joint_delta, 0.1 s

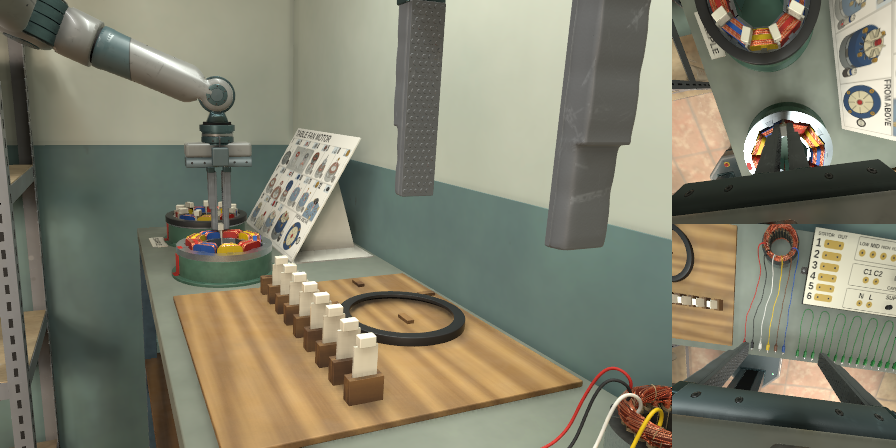R joints 81 51 -78 130 -92 97 -102, 466 -234 286, 0 0 -100, 0 -100 0, 128. L joints 42 78 -64 87 82 -68 95, 477 643 85, 1 0 -100, 100 -6 1, 11. Torso joints 832. Base. Camera 286 -477 331, 36 91 -21, 93 -37 3

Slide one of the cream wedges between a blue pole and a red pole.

L499499499498500502499514 B500500500
